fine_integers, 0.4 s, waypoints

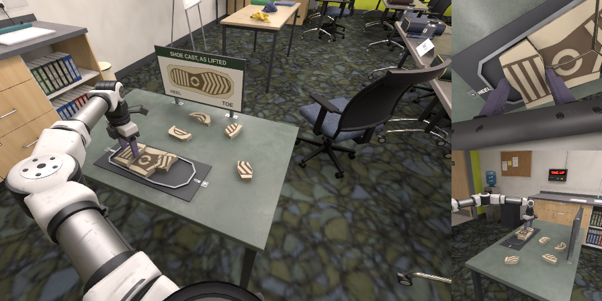R 854 246 47, -6 4 -100, -71 -70 2, 60. Base. Head -9 44. Camera 251 -13 579, 71 -11 -69, -16 -99 0
85396,24575,4693,-28845,12107,1165,5961,0,0,0,-1578,7682

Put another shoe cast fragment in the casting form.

85412,24416,4053,-28851,12114,1164,5345,2,13,-1,-1582,7683
